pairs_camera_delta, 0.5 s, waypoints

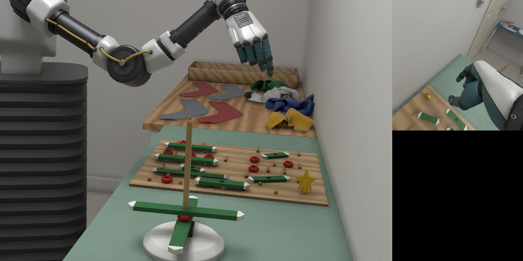R 160 -144 1259, 33 87 36, 19 32 -93, 23, tips 15 20 125, 15 74 125, 7 44 74, -10 40 66, -21 39 59. Base. Camera 513, 5 -96 -27

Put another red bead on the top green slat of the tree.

position x=+0 y=+0 z=+0 rotation rx=-0.1 ry=+0.0 rz=+0.0 grip=-1 thumb thumb_x=+0 thumb_y=+1 thumb_z=+0 index index_x=+0 index_y=+0 index_z=+0 middle middle_x=+0 middle_y=+0 middle_z=+0 ring ring_x=+0 ring_y=+0 ring_z=+0 little little_x=+0 little_y=+0 little_z=+0 | base forward=+18 left=+46 turn_left=+10.8
